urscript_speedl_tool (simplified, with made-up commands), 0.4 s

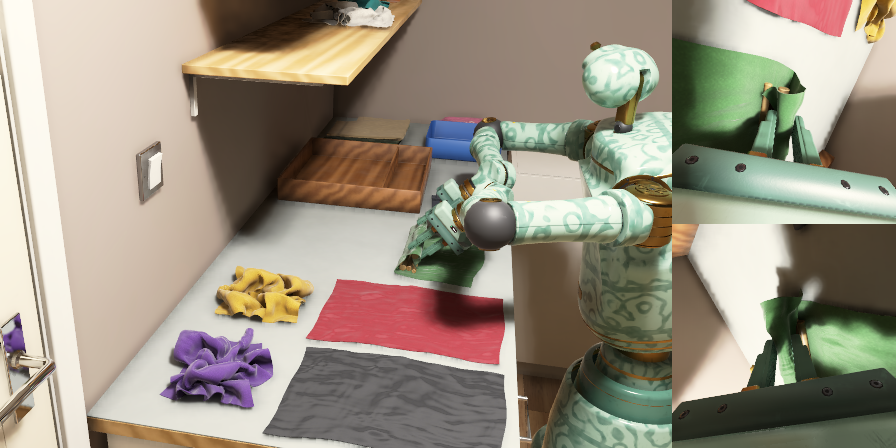R 240 697 1638, -76 65 5, 64 75 -17, 20. L 206 697 1494, -71 68 18, -66 -73 17, 20. Base. Camera 740, 1 39 92, 100 -3 0

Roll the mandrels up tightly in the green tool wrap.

right: speedl(in_tool([-0.001, 0.019, -0.010, -0.03, 0.01, 0.01]), a=5)
right: rq_move(225)
left: speedl(in_tool([-0.001, -0.017, -0.008, 0.02, 0.00, 0.01]), a=5)
left: rq_move(225)
set_base([0.000, 0.000, 0.000])
